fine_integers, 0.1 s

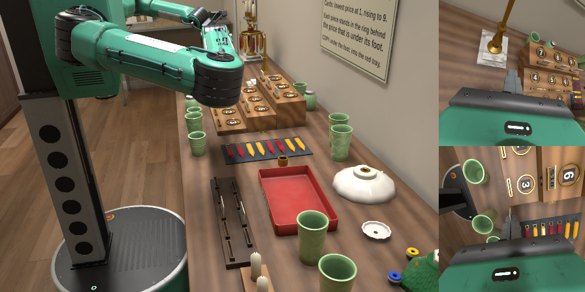R 430 -90 899, 0 15 -99, 100 -1 0, 1. L 562 356 944, 66 -26 -70, -8 -96 27, 0. Base. Camera 304 -1229 1313, 9 89 -46, 99 -14 -6
42968,-8957,89861,-21568,-21337,-1609,60,56198,35607,94440,26620,329,10302,0,0,0,0

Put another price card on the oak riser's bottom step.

43461,-4284,88731,-21466,-21248,-1804,0,56178,35645,94465,26616,321,10311,41,4,-4,1
